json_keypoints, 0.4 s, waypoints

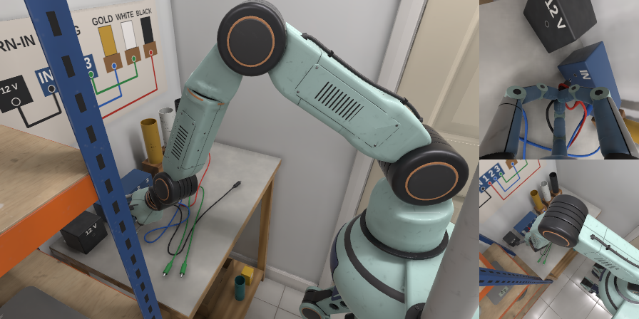R 597 149 40, 69 -1 -72, 35 -87 35, 0, tips 0 -9 134, 4 3 130, -9 6 134. Base. Camera 92 530 627, 35 -74 -57, -91 -42 0
{"arm": {"points": [514.1, 149.9, 127.0, 593.5, 158.1, 36.8, 600.7, 140.3, 43.9], "thumb": [0.0, -8.9, 133.8], "index": [3.9, 3.1, 130.3], "middle": [-8.9, 6.1, 133.8]}, "base": [0.0, 0.0, 0.000]}

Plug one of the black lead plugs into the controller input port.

{"arm": {"points": [529.3, 149.8, 127.0, 608.7, 158.3, 36.9, 615.9, 141.0, 43.8], "thumb": [0.0, 1.0, 126.7], "index": [-2.3, -2.0, 125.0], "middle": [2.9, -2.1, 123.8]}, "base": [-0.4, 0.4, 0.000]}
